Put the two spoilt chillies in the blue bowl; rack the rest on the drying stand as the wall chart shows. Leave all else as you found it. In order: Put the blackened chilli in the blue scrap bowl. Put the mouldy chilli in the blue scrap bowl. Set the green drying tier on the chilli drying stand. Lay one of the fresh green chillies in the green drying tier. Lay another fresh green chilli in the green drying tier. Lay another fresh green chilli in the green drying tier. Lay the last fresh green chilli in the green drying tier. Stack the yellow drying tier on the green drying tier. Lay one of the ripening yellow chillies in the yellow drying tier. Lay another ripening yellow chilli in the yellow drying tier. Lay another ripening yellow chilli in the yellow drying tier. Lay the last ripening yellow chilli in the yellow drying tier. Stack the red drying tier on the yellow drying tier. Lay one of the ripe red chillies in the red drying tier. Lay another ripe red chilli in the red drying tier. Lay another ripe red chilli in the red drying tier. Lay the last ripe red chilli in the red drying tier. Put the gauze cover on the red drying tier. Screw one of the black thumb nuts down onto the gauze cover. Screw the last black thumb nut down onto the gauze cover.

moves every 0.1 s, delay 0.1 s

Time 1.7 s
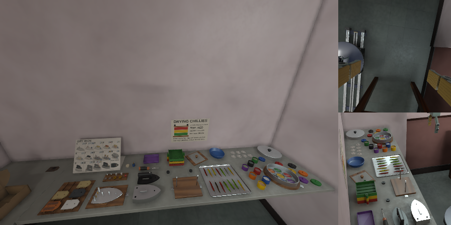C520 R700676307500600500600500509176e647488285 E494520

hold
R495497504
R487492509500500500460
R476486517500500500460
R467481525500500500460
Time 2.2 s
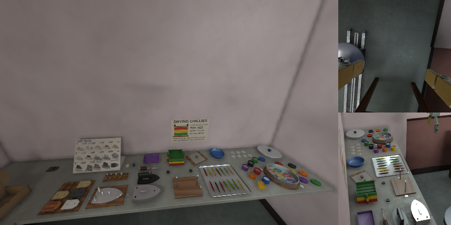C520 R697675309500600500600500509167e645487286 E494520

R460481530500500501460
R458485531500500501460
R457491532500500501460
R455495533500500502460
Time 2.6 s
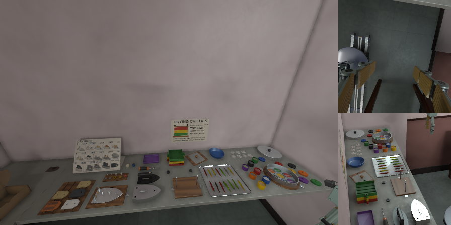C520 R679667323501600500600499509103e631479292 E494520

R455498533501499502460
R456500532501499502460
R456500532501500502461
R456500533
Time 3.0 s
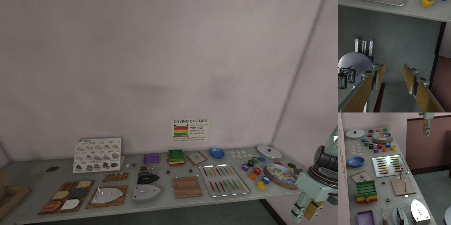C520 R659666337502600499600499509045e619476302 E494520

R456500533
R455500533
R455501533
R455501533
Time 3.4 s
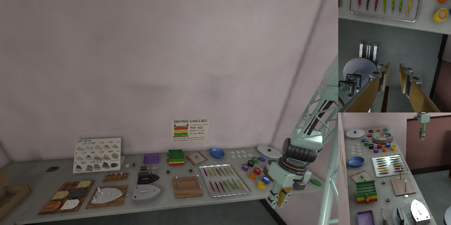C520 R640666352502600499600499509028e607475311 E494520

R455501533
R456501533
R456500533
R455500533
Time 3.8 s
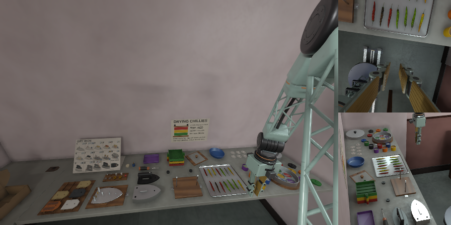C520 R620666366502600499600499509028e594475320 E494520

R455501533
R455501534
R455501534
R455500533
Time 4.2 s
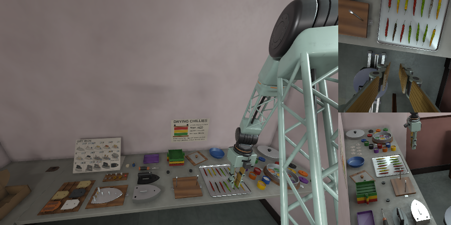C520 R600666381502600499600499509028e582477329 E494520

R456500533
R457500533
R462501529
R471501522
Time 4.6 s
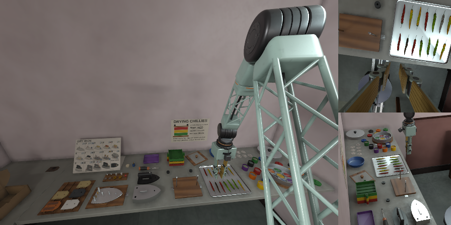C520 R582665395501600499600499509028e570479336 E494520

R483500513
R494500505
hold
hold
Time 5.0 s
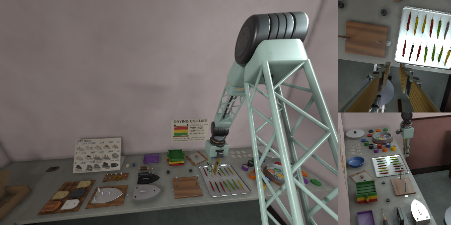C520 R575666400501600499600500509028e565481339 E494520

hold
B505500500
B517500500
B531500500
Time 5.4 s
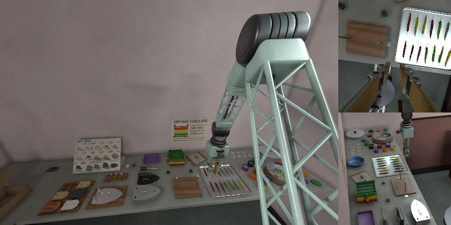C520 R575665400500600500600500509028e565481339 E494520

B543500500
B548499500
B544499500
B534500500
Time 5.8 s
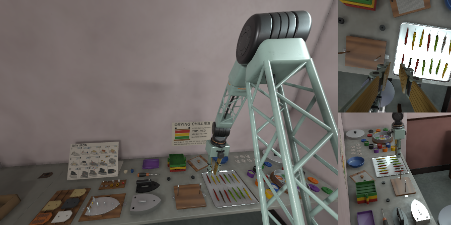C520 R575666400500600500600500509028e565480336 E494520

B520500500
hold
hold
hold
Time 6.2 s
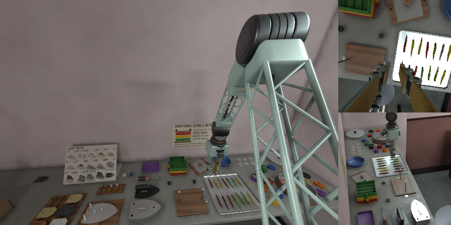C520 R575666400500600499600500509028e565481339 E494520

hold
hold
hold
E495507
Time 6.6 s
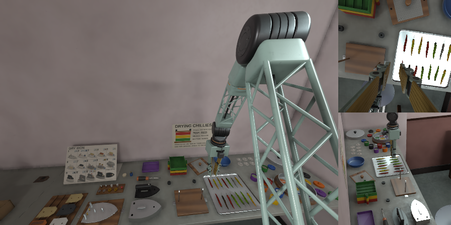C520 R575666400500600500600500509028e565481339 E494520

E478529
E454560
E434587
E426596
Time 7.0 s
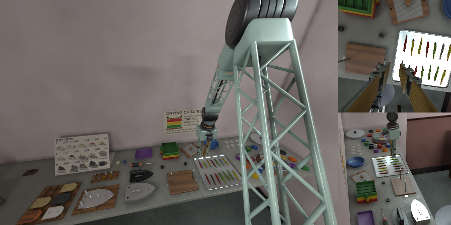C529 R555662408500600500598500521028e552477346 E488529

E436584
E458554
hold
hold
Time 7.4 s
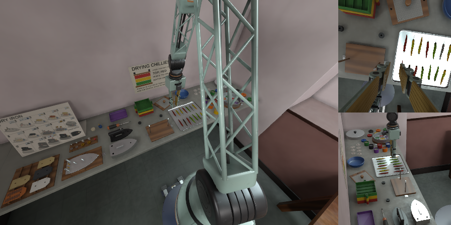C548 R507655419500600500589500545028e520469359 E473548

hold
hold
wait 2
R507506499
R515514497
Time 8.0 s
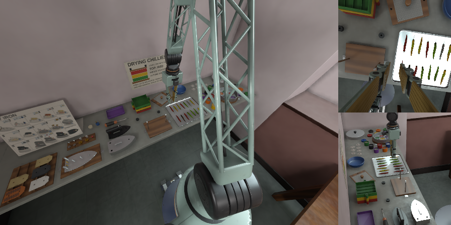C549 R504654420500600500589500546028e517469360 E472549

R524522496500501500500
R531528494
R534533494500502500500
R533535495
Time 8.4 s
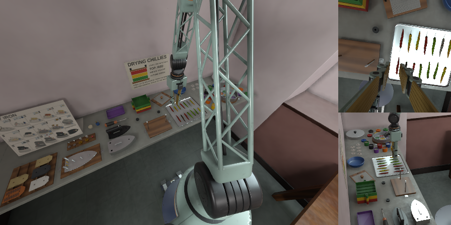C549 R514663418499600499589501546028e522473366 E472549

R529538495500502499500
R525541495501502499500
R518543497501502499500
R512542497
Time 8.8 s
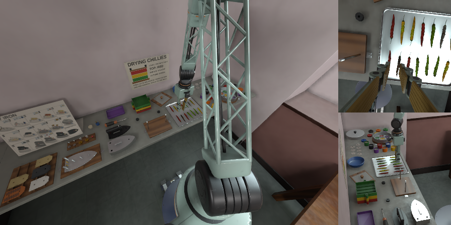C549 R526680416499600499590502543028e530484379 E472549

R506535498
R503524499
R501511499
hold
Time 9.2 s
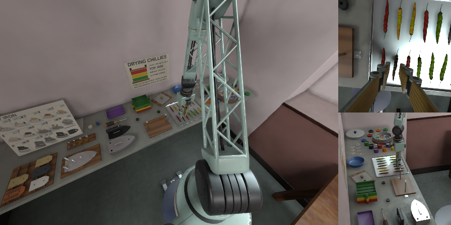C549 R530696415499600499591501542028e532496390 E472549

hold
hold
R500507500500501500500
R500513500500502500500
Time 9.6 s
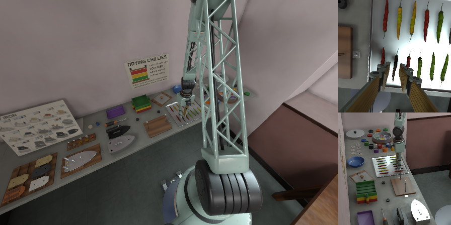C549 R530696415500600500591500542028e532496390 E472549

R501515500500502500500
R501511499500502500500
R500506499
R500501500
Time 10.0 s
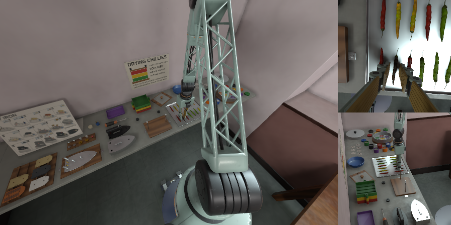C549 R530702415500600499592501539028e532501394 E472549

hold
R500500500500500500482
hold
hold
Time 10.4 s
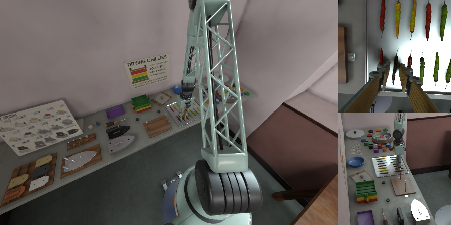C549 R530702415500600500592501539027e532501394 E472549

hold
R500500500500500500497
hold
hold
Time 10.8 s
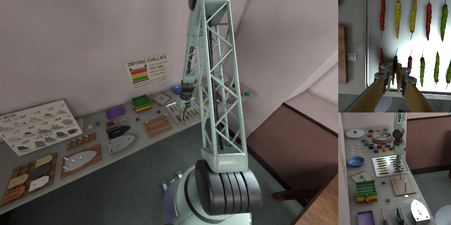C549 R530702415500600500592501539010e532502394 E472549

R500488500
R500476503
R501468515
R501468531
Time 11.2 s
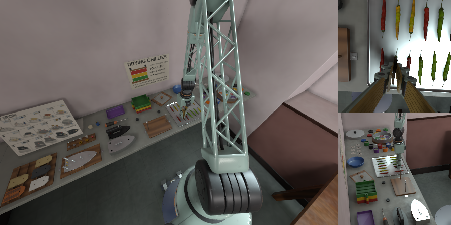C549 R530697415500600500592500539009e532497391 E472549

R501477544
R501488553
R502498557
R502500557
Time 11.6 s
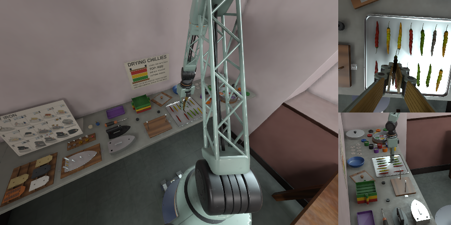C549 R531687433500600499592501539009e533493388 E472549

R501501557
R501502558
R501502557
R501501557
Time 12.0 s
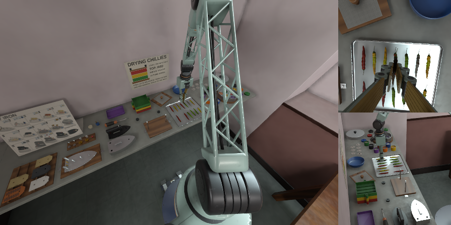C549 R532687457500600497592501539009e534503396 E472549

R501501557
R501502557
R501502557
R501502557
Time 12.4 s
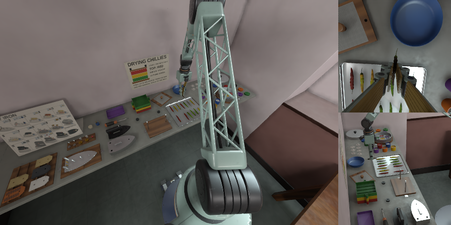C549 R532686482500600497592502539009e535516404 E472549

R501502557
R501504556
R501513549
R501524539
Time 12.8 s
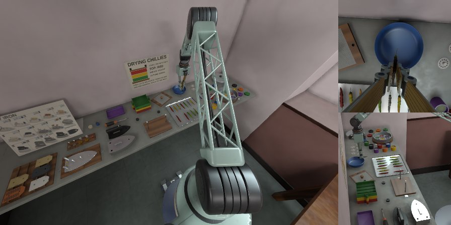C549 R533687507500600497592502539009e535534414 E472549

R500533523
R500535508
R500525501
R500514500
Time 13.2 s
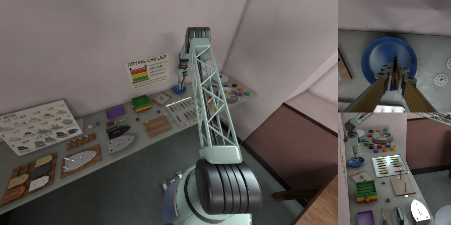C549 R533699517500600497592502539009e535551420 E472549

hold
R500502499
hold
hold
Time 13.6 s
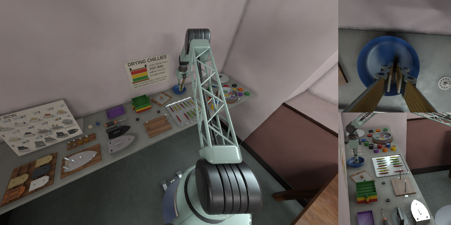C549 R533702517500600499592501539009e535552420 E472549

R500500501500500500508
R500500500
hold
hold
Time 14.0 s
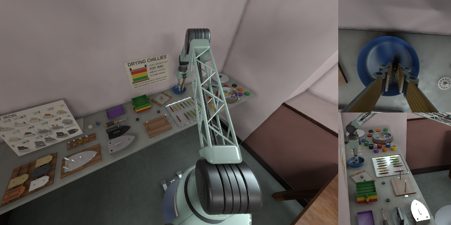C549 R533702517500600499592501539018e535551420 E472549

hold
hold
R500490500
R501480497500500500510
R505474486
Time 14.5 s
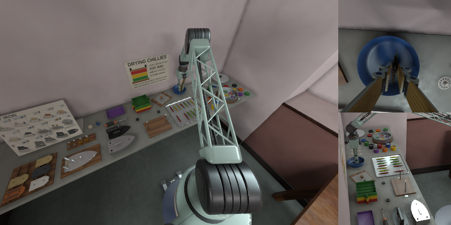C549 R533701517500600499592501539018e535550420 E472549

R509477473500499500500
R512485461500498500500
R514493453499498500500
R515501451498497500500
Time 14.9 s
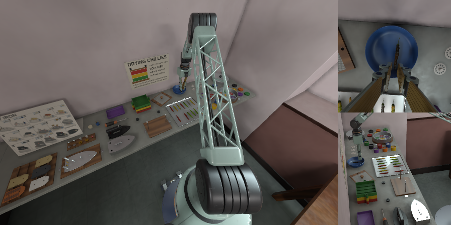C549 R537692507500600501592500540018e537533414 E472549

R515502451498497500500
R516502451498498500500
R516503450497498500500
R515504452497498500500
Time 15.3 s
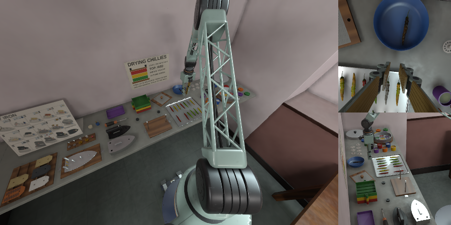C549 R543692485499600502590500544028e542518406 E472549

R514505454497498499500
R511508465
R507511480498499500500
R503509491
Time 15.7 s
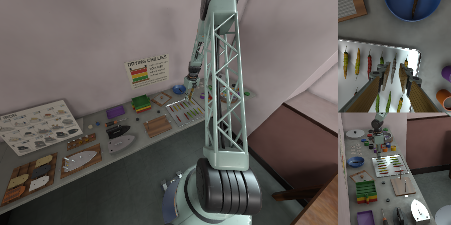C549 R549694466500600502589499546028e546510401 E472549

hold
hold
hold
R500507500499502500500
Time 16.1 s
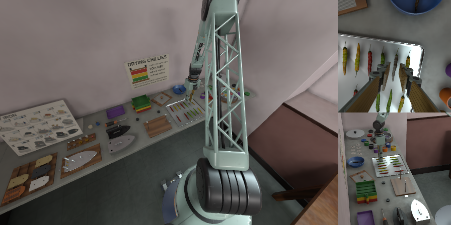C549 R550696464499600500589500546028e547511401 E472549

R500514501499504500500
R501515501500504500500
R501511501
R500505500501501500500
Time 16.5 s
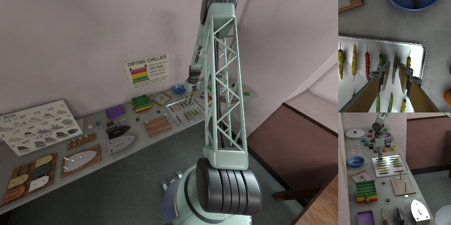C549 R550701464499600499591501542028e547515403 E472549

hold
hold
R500500500500500500482
hold
